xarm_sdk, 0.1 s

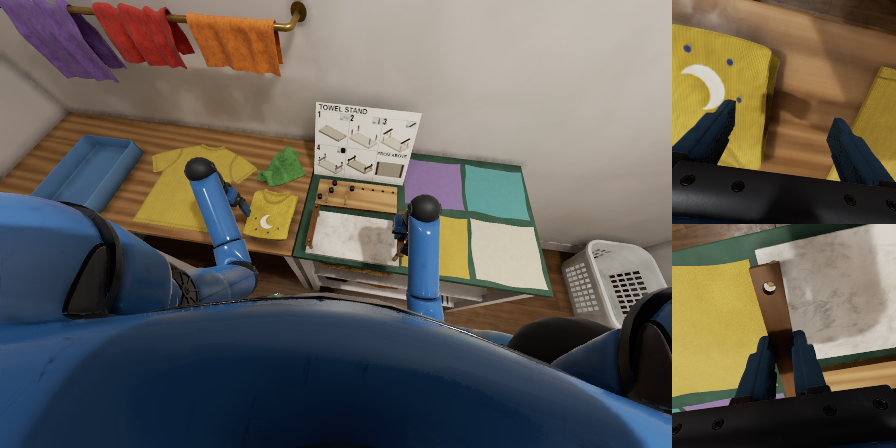R 421 -172 114, 11 0 -99, 2 100 0, 21. L 439 435 106, 0 0 -100, 0 100 0, 94. Base. Head 8 64. Camera 92 9 824, 43 6 -90, 14 -99 0
right.set_servo_cartesian([421.1, -172.0, 114.2, -179.9, 6.1, 178.8])
right.set_gripper_position(189)
left.set_servo_cartesian([439.3, 435.2, 105.9, -180.0, 0.0, -180.0])
left.set_gripper_position(850)
base.move(0.0, 0.0, 0.0)
head.move(8.0, 64.1)

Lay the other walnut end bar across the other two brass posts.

right.set_servo_cartesian([421.3, -172.0, 110.9, -179.9, 6.1, 178.9])
right.set_gripper_position(0)
left.set_servo_cartesian([439.4, 435.2, 105.9, -180.0, 0.0, -180.0])
